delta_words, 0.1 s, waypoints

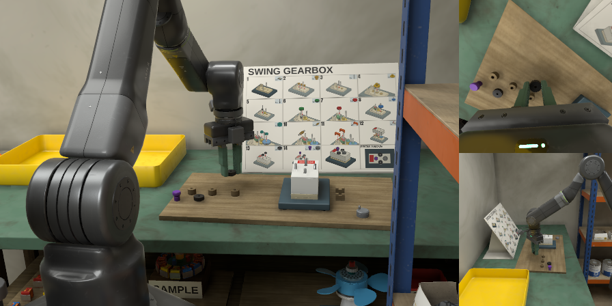R -14 409 1185, 0 100 0, 88 0 47, 23. Base. Camera 467, -1 30 96, 100 4 0

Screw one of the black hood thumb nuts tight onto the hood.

R right 44 up 19 near 17 ccw 22 close 6 B500500500
